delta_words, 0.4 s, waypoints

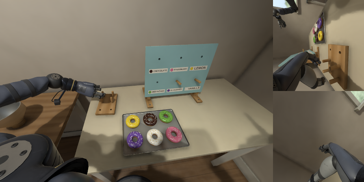R 563 62 128, 39 1 92, 92 3 -39, 96, tips 15 -12 123, 21 106 124, 4 106 125, -13 107 122, -28 104 102. L -235 422 444, 33 69 64, -89 0 46, 45, tips 15 -17 124, 24 -77 125, 7 -77 125, -10 -40 66, -22 -39 59. Head 24 42. Camera 534, 0 67 74, 100 0 0

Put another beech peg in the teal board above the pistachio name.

R right 1 down 1 near 1 cw 1 L left 5 down 15 away 1 tipaway 0 close 1t500500500i500500500m500500500r500500499l501500499 E499500
